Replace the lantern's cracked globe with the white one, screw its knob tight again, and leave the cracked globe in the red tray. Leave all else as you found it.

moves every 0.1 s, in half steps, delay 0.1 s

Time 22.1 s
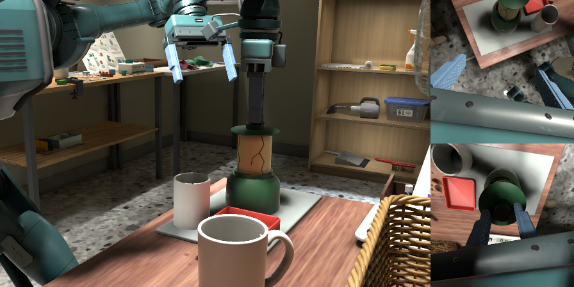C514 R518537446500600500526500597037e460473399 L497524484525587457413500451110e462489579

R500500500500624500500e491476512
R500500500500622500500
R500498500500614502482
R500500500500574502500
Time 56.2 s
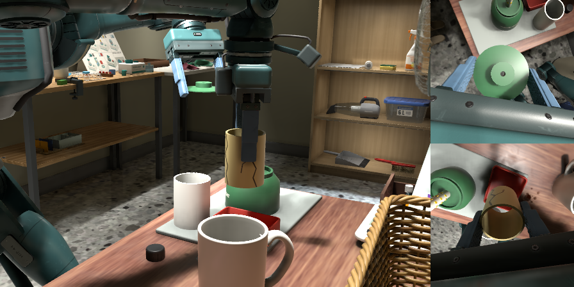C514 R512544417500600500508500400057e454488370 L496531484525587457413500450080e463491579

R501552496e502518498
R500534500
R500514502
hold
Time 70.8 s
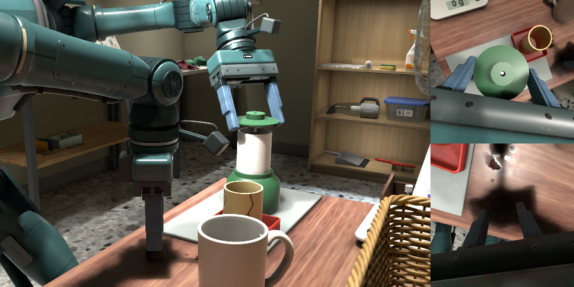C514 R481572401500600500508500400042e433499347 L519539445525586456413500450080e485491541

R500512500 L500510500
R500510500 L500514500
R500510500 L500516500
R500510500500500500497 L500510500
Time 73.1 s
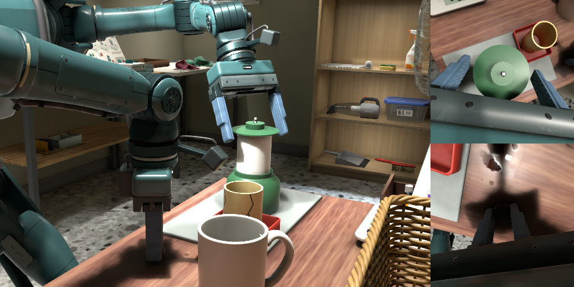C514 R480576402500600500508500400025e434501347 L519543445524587457413500451099e486493541

hold
R500496500 L500496502
R500484498 L497490505
R500468498 L493478513500500500507
R500448500 L488464520
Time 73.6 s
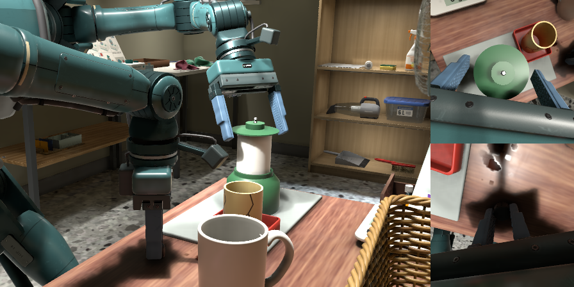C514 R481575401500600500508500400025e433500347 L519542445525587457413500451099e485492541

R500430502498500500500 L482458529500500500509
R501420504 L474460544
R508418510500498500500 L467470558
R520422523500496500500e515462516 L458480573
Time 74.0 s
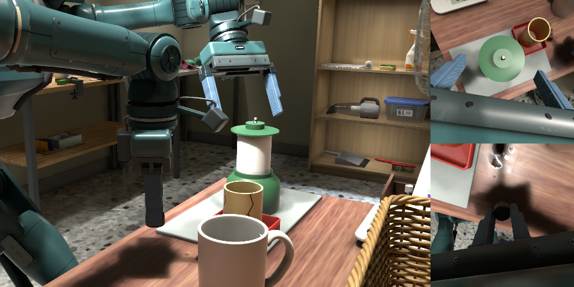C514 R481562402500600500508500400025e432495346 L515535451525587457413500451109e483489548

R531430537500494500500e534462532 L451490584e458496583
R542436552500492502500 L448494589e448498591
R549440559500490500500 L449496587
R552442562500490500500 L452498580
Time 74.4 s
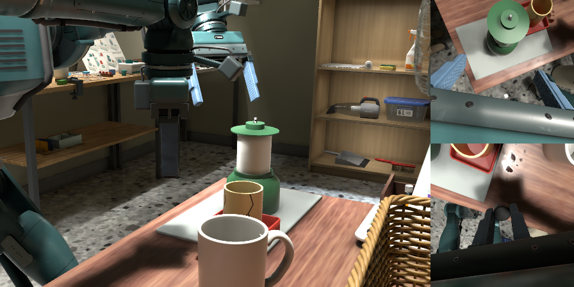C514 R487547409500600500512500401025e438487352 L506531468525586457413501450109e474488565

R552444564500488500500 L461498567500500502500
R552444564500488500500 L472500547
R554448565500490498500 L484500529
R556458565500490498500
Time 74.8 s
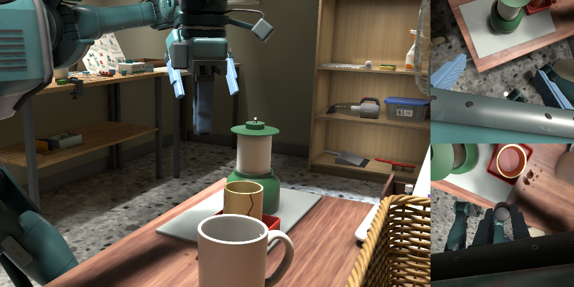C514 R498534422500600500520500402025e449482366 L497531482525586456413500450109e464491578

R559470570500488500500
R560484572500486500500 L500502500
R557498569500488498500
R547510557500490498500
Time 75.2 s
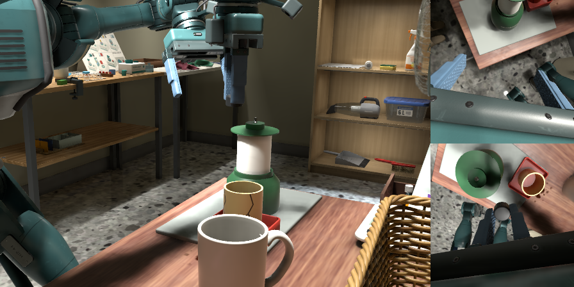C514 R510527437499600500529500404025e458480383 L496531484525587457413500450109e463491579

R534516540500494498500
R520522521500496498500
R509522508
R503518503
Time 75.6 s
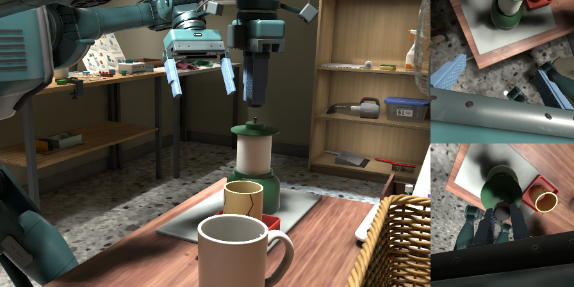C514 R517530446500600500534500406025e462482395 L496531484525587457413500450109e462491579

R502512502
hold
hold
hold
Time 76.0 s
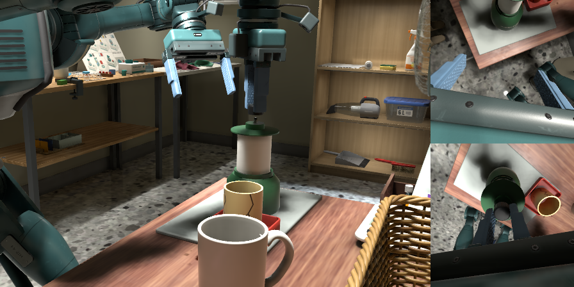C514 R518533446500600500534500406025e463484395 L496531484525587457413500450109e462491579

R500500498
hold
R501504496
R501506496
R500510498
R500510500
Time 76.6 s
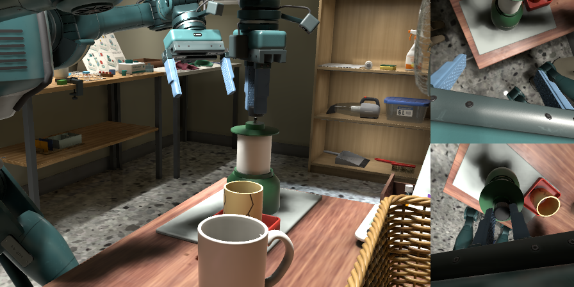C514 R518533445500600500534500406025e463484395 L496531484525587457413500450109e462491579

R500512500
R500510500
R500508500
Re500494502
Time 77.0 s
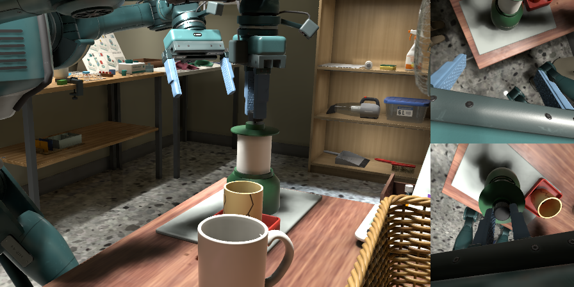C514 R518536446500600500534500406025e463485395 L496531484525587457413500450109e462491579

hold
hold
R500504498
R500504498500522500500
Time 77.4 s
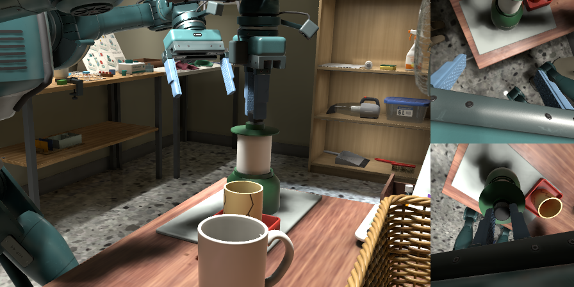C514 R518536446500600500534500406025e463484395 L496531484525587457413500450109e462491579

R500504498500566502500
R500504498500602502500 L500500498
R500504498500618502500
R500504498500620500500
